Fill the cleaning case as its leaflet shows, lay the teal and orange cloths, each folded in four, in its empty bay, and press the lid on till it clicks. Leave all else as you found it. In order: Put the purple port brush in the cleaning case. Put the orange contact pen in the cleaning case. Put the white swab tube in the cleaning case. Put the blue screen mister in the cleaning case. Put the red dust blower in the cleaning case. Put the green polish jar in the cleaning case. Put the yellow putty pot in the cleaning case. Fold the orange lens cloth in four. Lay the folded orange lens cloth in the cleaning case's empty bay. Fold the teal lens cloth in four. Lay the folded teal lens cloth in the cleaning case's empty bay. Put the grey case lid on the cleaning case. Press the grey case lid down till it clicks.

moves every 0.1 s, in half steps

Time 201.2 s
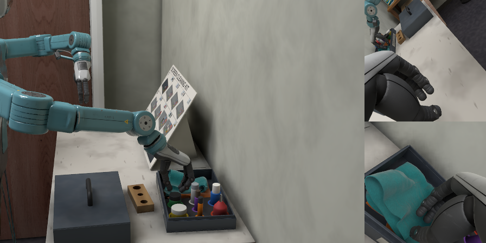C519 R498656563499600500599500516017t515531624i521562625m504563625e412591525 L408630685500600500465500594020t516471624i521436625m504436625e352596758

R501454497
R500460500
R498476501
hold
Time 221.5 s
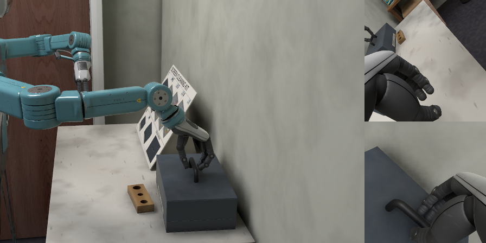C519 R510634555499600500599501516027t515526624i521568625m504569625e417589530 L408630685500600500465500594020t516471624i521436625m504436625e352596758

Rm500506500
Rm500501500
hold
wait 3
R500498500
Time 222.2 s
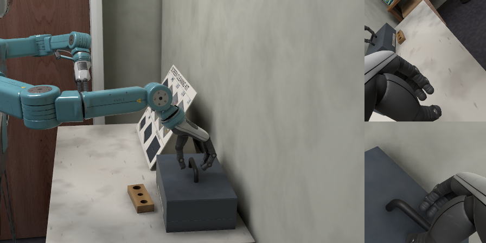C519 R510635555499600499599501516041t515519625i521575625m504575625e417589530 L408630685500600500465500594020t516471624i521436625m504436625e352596758

R500490500
R500478500
R496458500
R491438500
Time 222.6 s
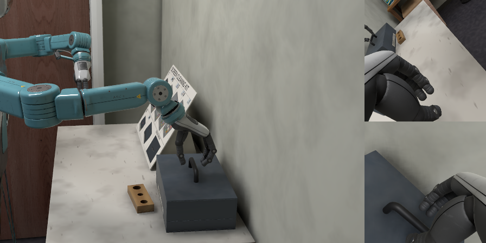C519 R510630555499600500599501516041t515519625i521575625m504575625e417588530 L408631685500600500465500594020t516471624i521436625m504436625e352596758

R486430499
R481430499
R480444497
R484462500
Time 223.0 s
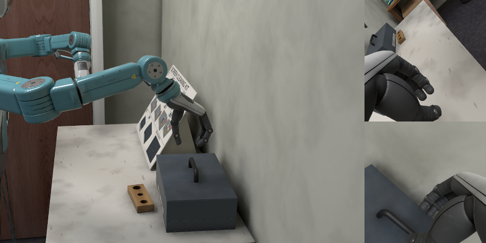C519 R506616555499600500599501516041t515519625i521575625m504575625e416584529 L408630685500600500465500594020t516471624i521436625m504436625e352596758

R491480500
R497492499
hold
hold
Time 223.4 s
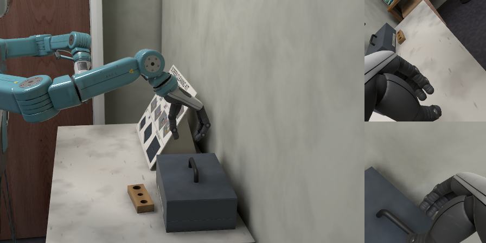C519 R505613555499600499599501516041t515519625i521575625m504575625e415584529 L408630685500600500465500594020t516471624i521436625m504436625e352596758

hold
hold
hold
hold
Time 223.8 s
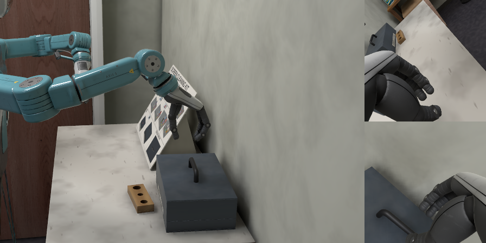C519 R505613555499600500599501516041t515519625i521575625m504575625e415584529 L408630685500600500465500594020t516471624i521436625m504436625e352596758

hold
hold
